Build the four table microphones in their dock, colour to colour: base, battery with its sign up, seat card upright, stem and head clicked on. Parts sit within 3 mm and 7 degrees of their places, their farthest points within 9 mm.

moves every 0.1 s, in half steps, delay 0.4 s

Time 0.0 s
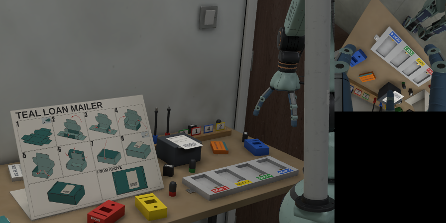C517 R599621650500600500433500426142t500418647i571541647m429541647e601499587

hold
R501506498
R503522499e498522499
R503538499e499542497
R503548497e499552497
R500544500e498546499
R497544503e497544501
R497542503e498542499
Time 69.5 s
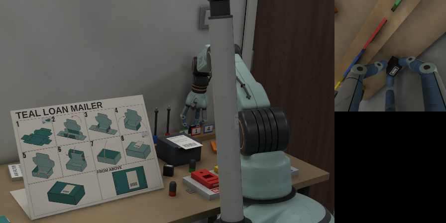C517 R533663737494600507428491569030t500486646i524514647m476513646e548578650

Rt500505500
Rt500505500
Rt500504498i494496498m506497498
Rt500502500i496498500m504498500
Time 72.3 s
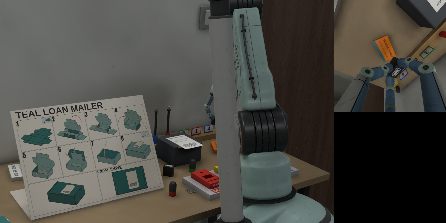C517 R555639691494599510435489575018t500498645i522512646m479512645e554528613

R545506403500506500500
R545508401499506502500
R545510401
R543518407498504499500
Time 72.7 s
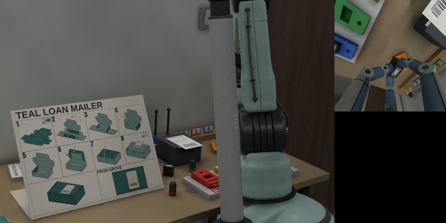C517 R566639669495599511439488578018t500498645i522512646m479512645e556520598

R536524421
R527530444498502499500
R516536465
R508538484m516493493
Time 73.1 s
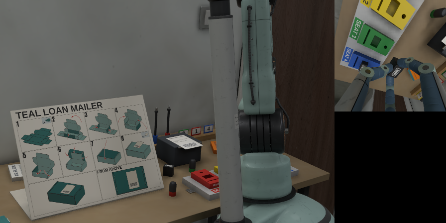C517 R575642647494599512442487580018t500498645i521512646m479512645e557515587

R504534495
R501520498
R500506500
hold
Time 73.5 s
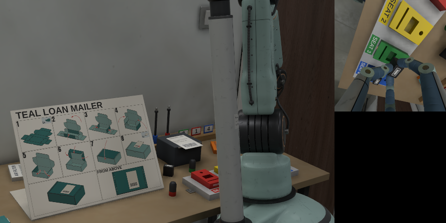C517 R579650639494599512442487581018t500498645i521512646m479512645e558516589

hold
R500502500
R500506500502502501500
R502508501
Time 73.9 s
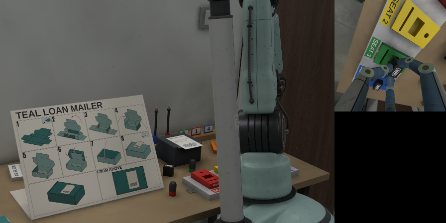C517 R580652638495599511442488581018t500498645i521512646m479512645e559517592

R502510501
R499510502
R499510502t500508495m517494492
R500510500
R500508500
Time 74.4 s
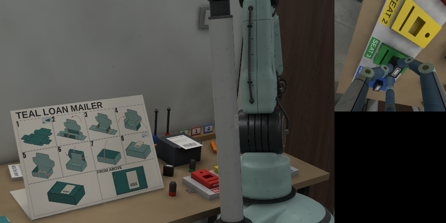C517 R580654639494599512443487581018t500498645i521512646m479512645e560517593

hold
hold
R500502500
hold
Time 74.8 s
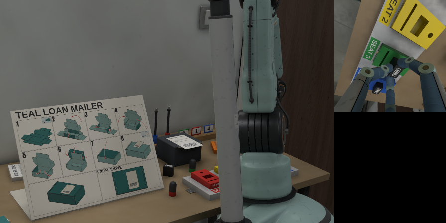C517 R580656639494599512443487581018t500498645i522512646m479512645e561518596

R500504500t500511494i480491490m520491490
R500508500t500519487i469484481m530485481
R500514500t500523483i464481475m535482475
R500520500t500523482m536482474
R500522500t500522483
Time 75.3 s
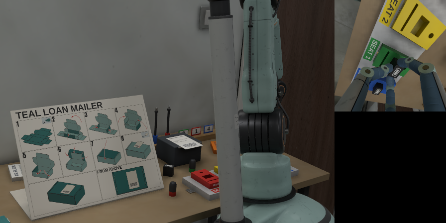C517 R580656639494599512443487581018t500498644i522512646m479512645e561518596

R497520501
R497520501i464482475
R500520500
R498520499t500523482i466480476m534480476
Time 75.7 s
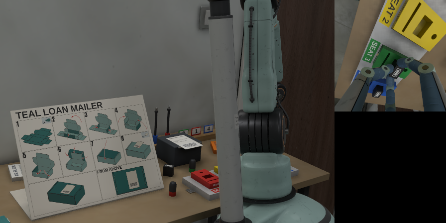C517 R580659639494599513443486581016t500500643i521512645m480512644e562519599

R498522499
hold
R497520501
hold
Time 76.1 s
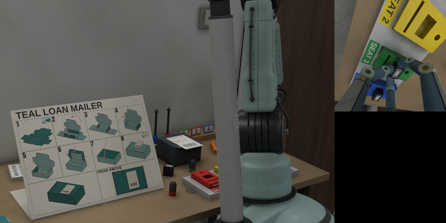C517 R580660639494599513443486581016t500501643i521512644m480512644e562520601

hold
R497512501
R497504501t500517488i473484485m527485484
R497500501t500506496i490494496m510494496
R498498499t500499500i500501500m500501500
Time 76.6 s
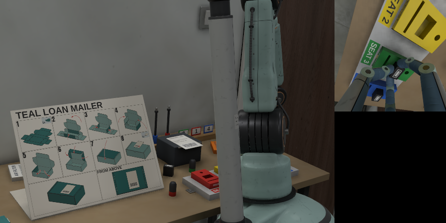C517 R580660639493599513443485581017t500501642i521512644m479512644e562520601

Rt500498500i502502500m498502500
R500500500t500496500i503503500m497502500
Rt500474501i513508501m488508501
Rt500471502i514509501m487508501
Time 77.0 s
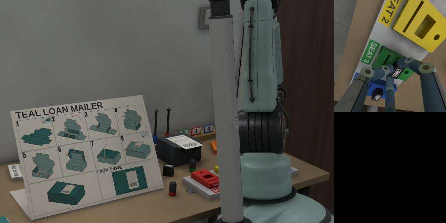C517 R580660639494599512443486581018t500499644i522512645m478512645e562520600

Rt500477502i508505501m493505501
Rt500483503i500500501m501500500
R500502500t500486503i494496500m506497500
Rt500486504i492495500m506496500
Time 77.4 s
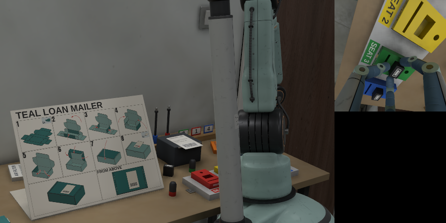C517 R580660639494599512443487581045t500482643i532519646m468518646e562520600

Rt500487504
Rt500486504i497498500
Rt500486505
R501502498t500485505
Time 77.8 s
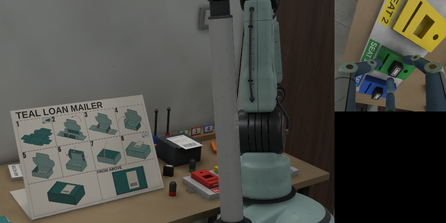C517 R580659639495599512443487581048t500473644i530517646m471517646e562520599

R501492498t500484505
R501478498t500489503i496498500m504498500
R496462499t500499500
R490450499500498500500t500505498
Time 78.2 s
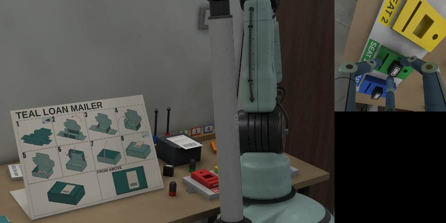C517 R580659639495599512443487581044t500473645i527516646m473516646e561519599

R476452496501494498500t500508498i496498499m504498499
R458458494499490497500t500516495i485491493m516491493
R433464493497482497500t500505500i500500501m501500500
R416470491497474497500t500502501m497502502
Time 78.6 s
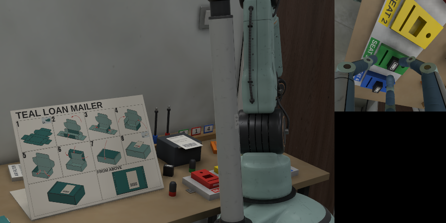C517 R579651639494599512443487581045t500464647i524514646m476514646e559516590

R407476488497470497500t500501501i500500501m500500501
R401480488495470496500t500514495i483490491m516490492
R401486488495470496500t500500501i502501501m497501501
R399490488495470496500t500496502i508504503
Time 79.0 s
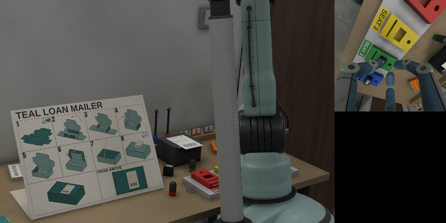C517 R565643637496599510432490573032t500473646i520512646m481511645e554514578

R396494489496470499500
R398500490494470498500
R399506492494470498500
R403514493494470500500
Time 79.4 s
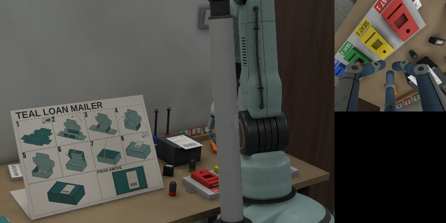C517 R544640634498600506417495556027t500476646i517510645m482510645e554513573

R417526498496474501500
R432536503496478501500
R448548506497484501500
R464554507497490501500
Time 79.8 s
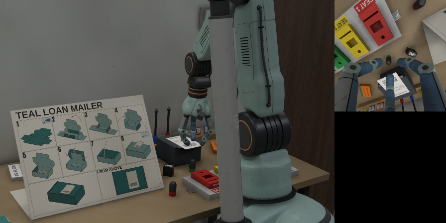C517 R522641632500600502407499536036t500474647i522513647m478513646e550515579

R484548505
R496536501499498502500
R500518500
hold
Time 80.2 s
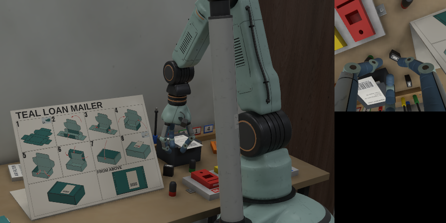C517 R511650633500600500403500525036t500474647i522513647m478513646e541519589

hold
R500508500
R500518500
R498524499
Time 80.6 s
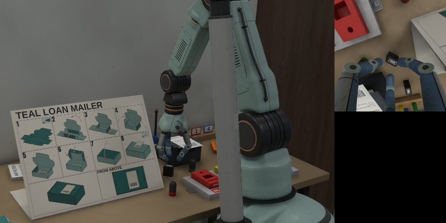C517 R510655633500600500403500524036t500474647i522513647m478513646e539521593

R498528499
R501528498
R500522500t500501500i499500500m501500500
R500516500t500505499i494497498m505497498
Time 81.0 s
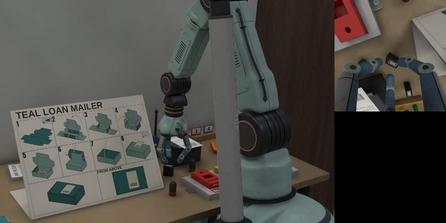C517 R510658633500600500403500524036t500474647i522513647m478513646e537523595

R500510500t500501500i499500500m501500500
hold
Ri502501501m499501501
Rt500505500i497498500m503498500
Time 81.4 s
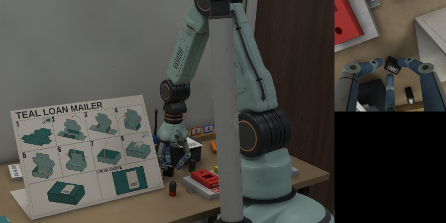C517 R510663633500600500403500524033t500476646i521512646m479512646e534525598

Rt500505500m504498500
Rt500505500i496497500m504498500
Rt500505500i496498500m504498500
Rt500505500i496498500m504498500
Rt500501500i499500500m501499500
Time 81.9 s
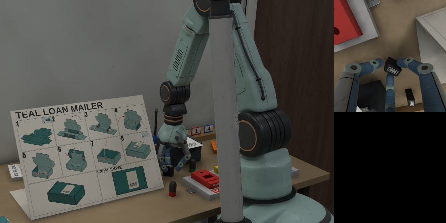C517 R510664633500600500403500524029t500478647i519511646m480511646e534525599

Rt500504497i493496496m507496496
Rt500509495i487493493m513492493
R500500500t500512494i484491491m516491491
R500488500
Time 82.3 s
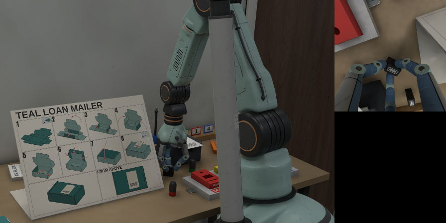C517 R510664633500600500403500524021t500483647i517509647m483510647e534525599

R500474500500498500500t500510495
R504460499500490500500
R509450497500480500500
R513448492500472500500
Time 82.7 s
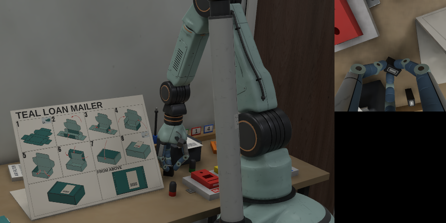C517 R510664633500600500403500524018t500484645i515508646m484508646e534525598

R515448488500468500500
R516448484501466498500
R516454482501468498500
R513460485498476499500
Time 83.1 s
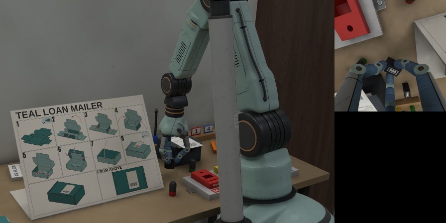C517 R511654632499600500401499513018t500485645i515508646m485508646e540520591

R509470490498486499500
R506484496
hold
hold
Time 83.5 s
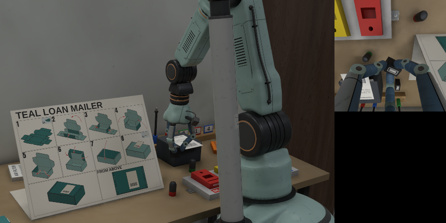C517 R515644629500600501401500489018t500485645i515508646m485508646e548515581

Ri485493492m516493492
B499499500
B497497502
R500500500 B493491507
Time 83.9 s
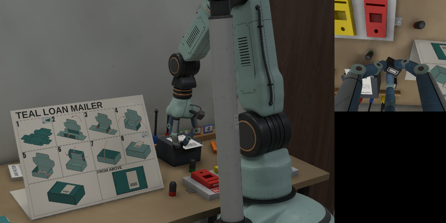C517 R516641628500600500401500485018t500485645i515508646m485508646e549515579

B488485512
B483479516
B478473519
B475469522
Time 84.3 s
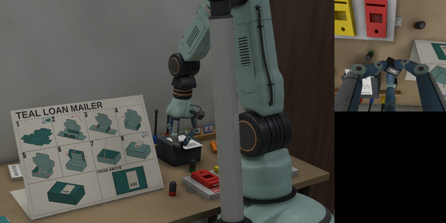C517 R516641628500600500401500485018t500485645i515508646m485509646e551515579

B473467524
B472465526
B472465526
B472465526
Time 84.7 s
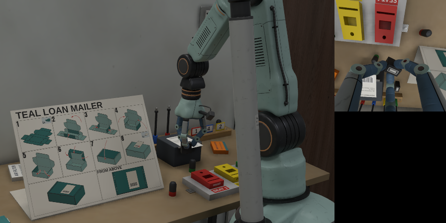C517 R526641627500600500402500480018t500485645i515508646m485509646e564515581

B474467525
B476470522
B479474519
B483479516
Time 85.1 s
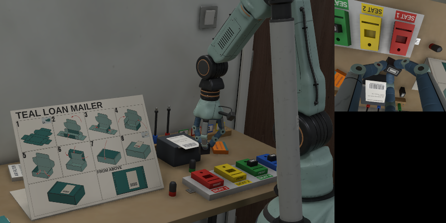C517 R541641628500600500404500472018t500485645i515508646m485509646e583515585

B488485511
B493491507
Rt500509496i484493491m516493491
hold
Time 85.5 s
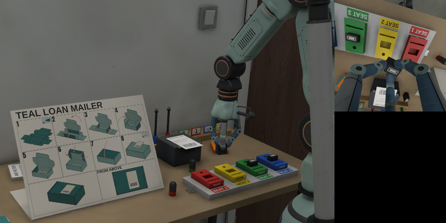C517 R553641630500600500406500466018t500485645i515508646m485509646e596515589

hold
hold
hold
R505508497500494500500
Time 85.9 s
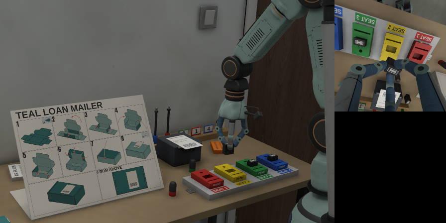C517 R556641630500600500407500464018t500485645i515508646m485509646e599515590

R510516495500488500500
R512522496500480500500
R515526494500474500500
R510530495500474500500
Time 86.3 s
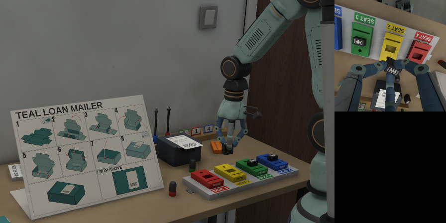C517 R556641630500600500407500464018t500485645i515508646m485509646e599515590

R508532496500478500500
R504528499499486502500
R502522501
R500512500500500500500
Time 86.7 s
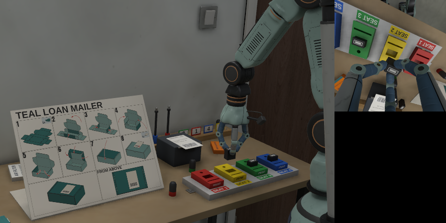C517 R559646629500600500414500449018t500485645i515508646m485509646e597516592

R500504500
hold
hold
R503502499499502502500
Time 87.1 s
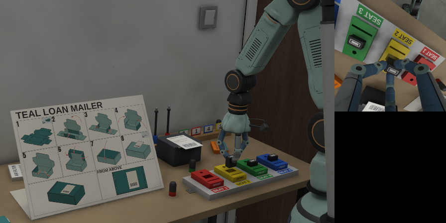C517 R559651629499600500418499442018t500485645i515508646m485509646e594517595

R503506499499504504500i483494492
R502508501501504504500
R502508501501502504500
R501508498
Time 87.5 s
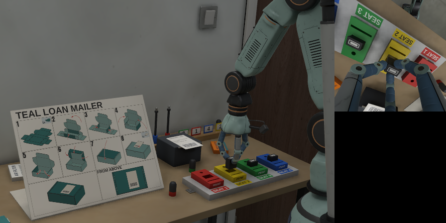C517 R560652629499600500418499443018t500485645i515508646m485509646e593517595

R501510498
R500510500
R500510500
hold
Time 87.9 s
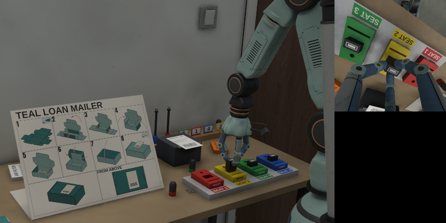C517 R560654629496600500417497444018t500485645i515509646m485509646e593518596

hold
R500502500
hold
R500504500t500512494i480491488m520492488
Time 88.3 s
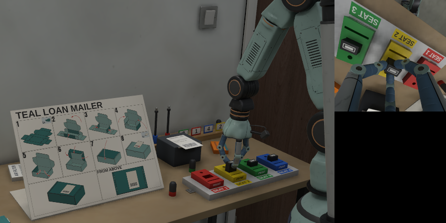C517 R560656629496600500417497445018t500485645i515509646m485509646e592518597

R500508500t500521488i469485478m530485478
R500516500t500525484i465482471m535483472
R500520500t500525484m535483472
R500520500
R500520500i465483472
R499520497
R499520497
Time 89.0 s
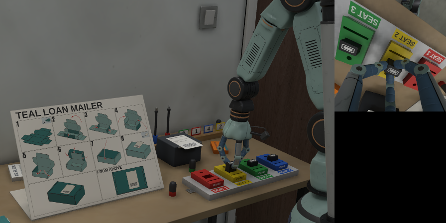C517 R560657629496600500417497445016t500486645i515508645m486508645e590519599

R501522498t500525484i467481473m533481473
hold
hold
R501514498
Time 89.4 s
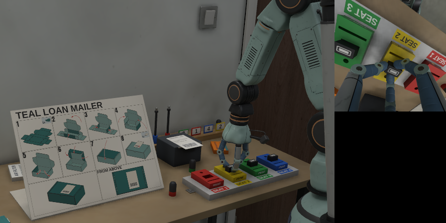C517 R560660629496600500417497445015t500487644i515508645m485509645e589520600

R499506497t500519489i473485482m526485482
R499502497t500507497i490495495m510494495
R501498498t500499500i500501500m500501500
R501498498t500497500i502502500m498502500
R500496500t500497500i502502500m498502500
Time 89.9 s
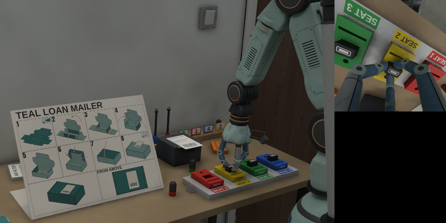C517 R560660629496600500417497445015t500487644i515507644m485508645e589520600

R500486500t500498499
R498472499t500497500i503502500m498502500
R496460501500498500500t500495501i503502500m497502500
R492452506498496499500t500494502i503503501m497502501
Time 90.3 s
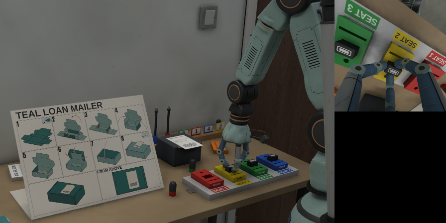C517 R560659629496600500417497444021t500484645i517509645m483510645e589520599

R477456513498492499500t500495502i503502501m497501501
R459464522498484499500t500496501
R437470532496468499500
R420474539494454498500
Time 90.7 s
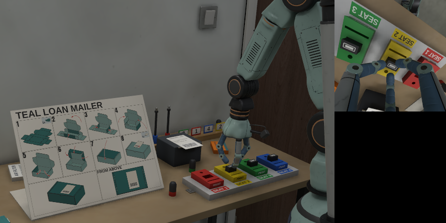C517 R559652629496600500417497444028t500479645i520511645m480512645e595517594

R412480543494448498500
R412486545494446500500
R412492545493444502500
R412494545493444502500
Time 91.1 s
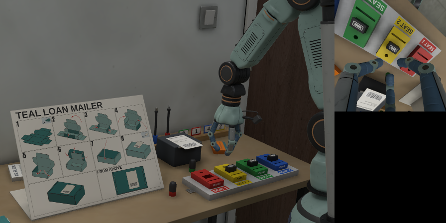C517 R551645633497600497426496433034t500475646i522512646m478512646e593517595

R410496544493446502500
R410498544492446504500
R410502544492446506500
R410504542492446506500
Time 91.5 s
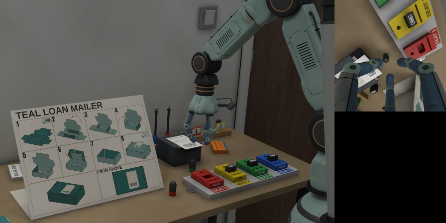C517 R529641643501600491464492407035t500474646i522512646m478512646e579526606

R411510540492446506500
R412516536492448506500
R425524524492458506500
R437532511494468506500
